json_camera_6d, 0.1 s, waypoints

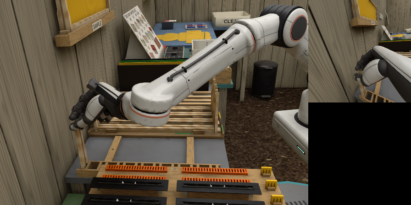R -216 50 786, -73 56 40, -6 -63 77, 14, tips 22 48 176, 32 77 175, 9 90 178, -14 57 83, -30 58 75. Base. Camera 537, -5 -91 -42
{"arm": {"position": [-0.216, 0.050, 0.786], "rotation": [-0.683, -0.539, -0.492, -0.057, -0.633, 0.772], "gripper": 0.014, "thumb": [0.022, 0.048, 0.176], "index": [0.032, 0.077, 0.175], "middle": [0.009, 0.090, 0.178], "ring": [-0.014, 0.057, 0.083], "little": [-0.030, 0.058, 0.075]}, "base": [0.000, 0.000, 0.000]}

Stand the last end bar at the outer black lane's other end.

{"arm": {"position": [-0.214, 0.013, 0.805], "rotation": [-0.684, -0.541, -0.490, -0.056, -0.631, 0.774], "gripper": 0.001, "thumb": [0.022, 0.060, 0.173], "index": [0.032, 0.077, 0.175], "middle": [0.008, 0.078, 0.174], "ring": [-0.014, 0.058, 0.081], "little": [-0.030, 0.059, 0.072]}, "base": [0.000, 0.000, 0.000]}
